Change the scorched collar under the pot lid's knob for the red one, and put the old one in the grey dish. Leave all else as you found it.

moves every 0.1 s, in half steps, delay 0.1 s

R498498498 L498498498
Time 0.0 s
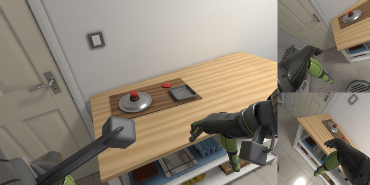C534 R535592310499600500439499579096t515488623i521606624m504606625r487607622l472604602e601600288 L462570278500600500560500420096t515512623i521394624m504394625r487393622l472396602e420538207

B502498498
B507492493
L498500502 B514484486
B520475479
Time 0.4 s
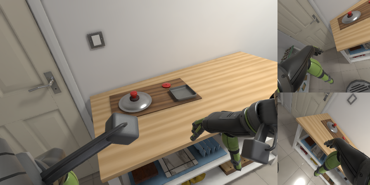C534 R537592312499600501440499580096t515488623i521606624m504606625r487607622l472604602e602600289 L463570280500600500559500419096t515512623i521394624m504394625r487393622l472396602e421538210

B526468473
B532462468
B536457463
B538452460
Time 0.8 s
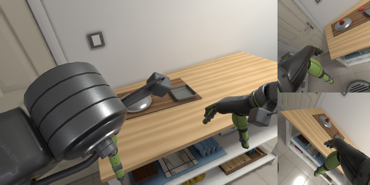C534 R551592328499600501448499585096t515488623i521606624m504606625r487607622l472604602e613600297 L476570303500600500552500414096t515512623i521394624m504394625r487393622l472396602e426538233

B540450458
B542449456
B541449456
B540449458
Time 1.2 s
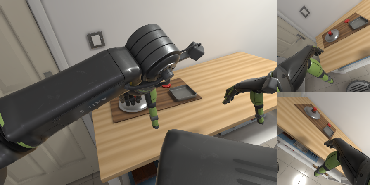C534 R576592348499600500459499591096t515488623i521606624m504606625r487607622l472604602e633600309 L498570333499600500540500408096t515512623i521394624m504394625r487393622l472396602e439538269

B538452460
B535457463
B531463468
B526469474
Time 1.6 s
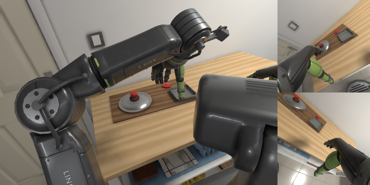C534 R603592365499600500472499596096t515488623i521606624m504606625r487607622l472604602e657600320 L523570360499600500528500404096t515512623i521394624m504394625r487393622l472396602e458538308

B520476479
B514484485
B507492493
hold
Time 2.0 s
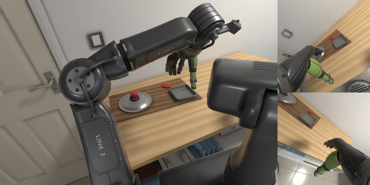C534 R612592369499600500476499597096t515488623i521606624m504606625r487607622l472604602e664599322 L533570369499600500523500403096t515512623i521394624m504394625r487393622l472396602e465538319

hold
hold
hold
hold
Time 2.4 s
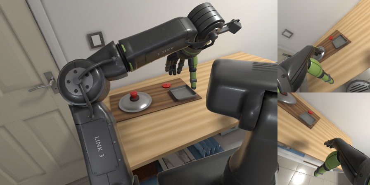C534 R612592369500600501476499597096t515488623i521606624m504606625r487607622l472604602e664599322 L532570368500600500523500403096t515512623i521394624m504394625r487393622l472396602e466538320

hold
hold
hold
hold
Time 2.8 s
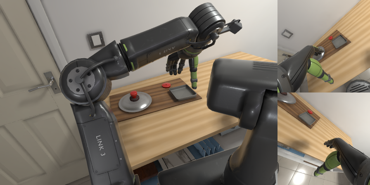C534 R612592369499600501476499597096t515488623i521606624m504606625r487607622l472604602e664600322 L533570368499600500523500403096t515512623i521394624m504394625r487393622l472396602e466538320

Li501500500r500511501l500502501
Li502500500m501500500r500542494l502524507
Lm502500500r502564467l506554496
Li502500500r503553448l507562468
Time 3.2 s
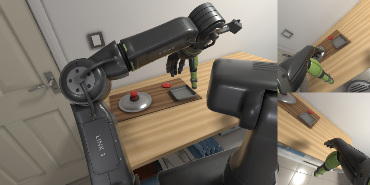C534 R612592369499600501476499597096t515488623i521606624m504606625r487607622l472604602e664600322 L533570368499600500523500403096t515512623i522395624m504394625r487420621l473409608e466538320

Lr502525453l504540454
Lr501504475l502513464
hold
Lr500500498
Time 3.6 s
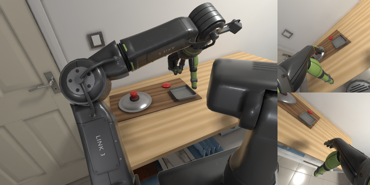C534 R612592369499600501476499597096t515488623i521606624m504606625r487607622l472604602e664600322 L533570368499600500523500403096t515512623i524395624m506394625r490460569l478461564e466538320

Lr500500498l501500498
Ri501500500r500489501l500498501
Ri502500500m501500500r500458494l502476507 Ll500500498
Rm502500500r502436467l506446496 Ll500500498
Ri502500500m502500500r503447447l507438468
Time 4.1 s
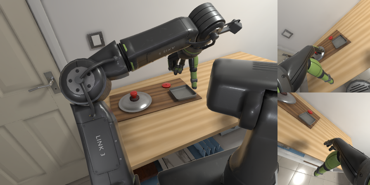C534 R612592369499600501476499597096t515488623i522605624m504606625r487579621l473591608e664600322 L533570368499600500523500403096t515512623i524395624m506394625r490460566l479461562e466538320

Rr502475452l504460454
Ll500500499
Rl501500485
Rr500500498l501500497
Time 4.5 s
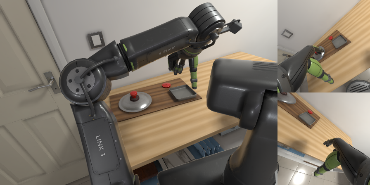C534 R612592369499600501476499597096t515488623i524605624m506606625r490540568l478539564e664600322 L533570368499600500523500403096t515512623i524395624m506394625r490460566l479461560e466538320

Rl501500498
hold
Rl500500498
Rl500500498
hold
R496498501e497506509 Le504500501
hold
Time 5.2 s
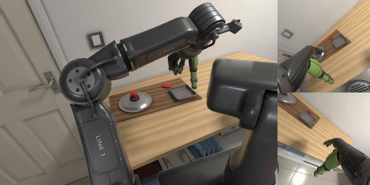C534 R612592369499600500476499597096t515488623i524605624m506606625r490540567l478539560e664600322 L533570368499600500523500403096t515512623i524395624m506394625r490460566l478461560e466538320

hold
hold
Re497506509 Le502500502
R496498501500498500500
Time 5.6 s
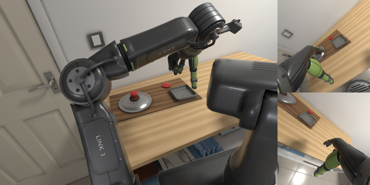C534 R612592369499600500476499597096t515488623i524605624m506606625r490540567l478539560e664600323 L533570368499600500523500403096t515512623i524395624m506394625r490460566l478461560e466538320

Re498506510
R495502505t500508501i500489501m500492500 L496500503t500492501i500511501m500508500
R486512516506498501500t500512501i500485501m500488500e493526523 L489506510500498500500t500488501i500515501m500512500
R476526528512496502500t500513501i500486500m500488500e487546532 L480512517500496500500t500487501i500514500m500512500
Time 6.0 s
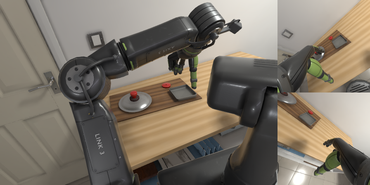C534 R611594370499600502475498597088t515495624i524595626m506600625r490540567l478539560e663603326 L532571369499600500524500403088t515505624i524405626m506401625r490460566l478461560e465538321

R466536542517494504500t500512500i500489500m500488500e486554528 L474514526500494500500t500488500i500511500m500512500
R457544551519492505500t500513500i500488500m500488500e479568534 L466518531500492500500t500487500i500505500m500512500
R443544553523492507500t500513500i500487500m500488500 L457524539500490500500t500494500i500506500m500511500
R433540553523492507500t500513500i500488500m500488500 L452528546500490500500t500494500i500505500m500505500
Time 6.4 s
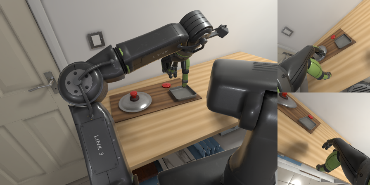C534 R604602380495599514471485595062t515508624i524583626m506587625r490540567l478539560e661612331 L526574375499600500528500404064t515492624i524414625m506414625r490460566l478461560e463540322

R425534550517488505500t500511500i500488500m500488500 L450530546500490498500t500498500i500501500m500501500
R420526545511486504500t500510500i500488500m500488500e488502526 L452530546500488500500t501485499i499506500m500505499r500499498l501499498
R417514537509486503500t500509500i500488500m500488500e470510555 L454528543500488500500t500498500i500501500m500501500r500499500l501500500
R414508531507486503500t500509500i500494500m500488500 L456528543500490500500t501486499i499509500m500508499r500500498l500500499
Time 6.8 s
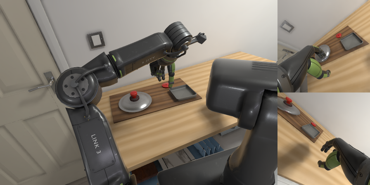C534 R586610392490597524463474589030t515522624i524566626m506570626r490540567l478539560e655618340 L515582386500600499537499407047t516482624i523420625m506420625r490459565l479461559e457546326

R408502530505486503500t500510500i500495500m500495500 L452528544502490500500t499505500i500499500m501499500r500500501l500500501
R405500527505486503500t500506500i500497500m500494500 L450530544502488500500
R405500525507486503500t500504500 L450528546500488500500i501496500
R407500524507486503500t500503499i500497499m500497499r500500499 L452528546500488500500
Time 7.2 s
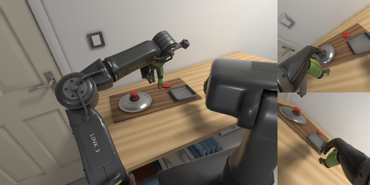C534 R566611399485595526454470584015t515531625i524561626m506562626r490540567l478539560e640622358 L505588397500600499545499411052t515486624i523420625m507419625r490460566l479461560e454550329

R409500524505486503500t501513496i499493498m500493497r500501498l501500498 L452530544502488500500
R407502524505486503500t500504499i499498499m500498499r500500499l501500499 L452528544502488500500
R407502524507486503500t501510497i499496498m500495498r500501498l501501498 L452528544500490500500e496516513
R407502524507486503500t499494502i500504501m500503502r500500501l500500501 L452528544500490500500
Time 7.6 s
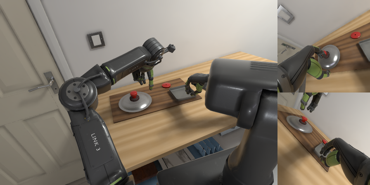C534 R548612405481595527447467578003t516539622i523556624m506557624r490540565l479539559e627624366 L496594406500600499552499415053t515487624i524419625m507419625r490460566l479461560e452554332

R500498498500500500500 L500498498500500500500
Ri501504502
Rt500497501
hold
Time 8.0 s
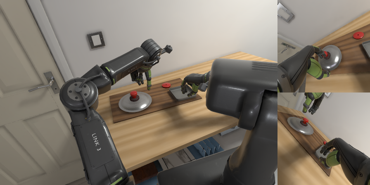C534 R546612405481594527446467578011t515534624i524560625m506560625r490540566l479539560e624624368 L494595407500600499553499415053t515487624i524419625m507419625r490460566l479461560e452555332

hold
hold
Re512484498
Re533460493
Re547444487
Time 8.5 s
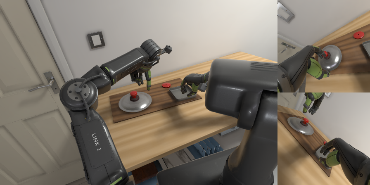C534 R546612406482595527446467578012t515533624i524560626m506560626r490540566l479539560e625623368 L494595407500600499553499415053t515487624i524419625m507419625r490460566l479461560e452555332

R501498496e542442485
Re538444484
Re530446485
Re524448486
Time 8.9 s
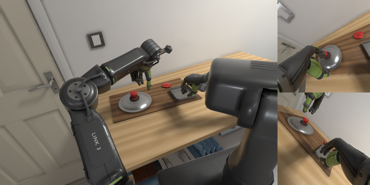C534 R546612406481594527447467578012t515533624i524560626m506560626r490540566l479539560e634611365 L494595407500600499553499415053t515487624i524419625m507419625r490460566l479461560e452555332

R500500498e520450487
R500498498500500500500e520450483
R500498498e516448483
Re510456486
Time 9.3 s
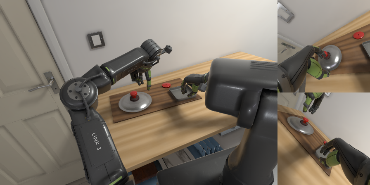C534 R546612406481594527447467578012t515533624i524560626m506560626r490540566l479539560e639599362 L494595407500600499553499415053t515487624i524419625m507419625r490460566l479461560e452555332

Re508458487
R500498498500500498500e508452485
R502498498e507452483
Re505456483
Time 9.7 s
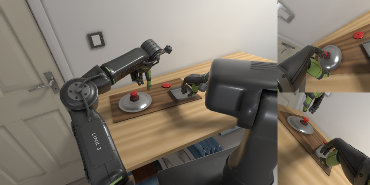C534 R546612406482595527446468578012t515533624i524560626m506560626r490540566l479539560e641587358 L494595407500600499553499415053t515487624i524419625m507419625r490460566l479461560e452555332

R500498498e504462485
Re501478492
hold
hold
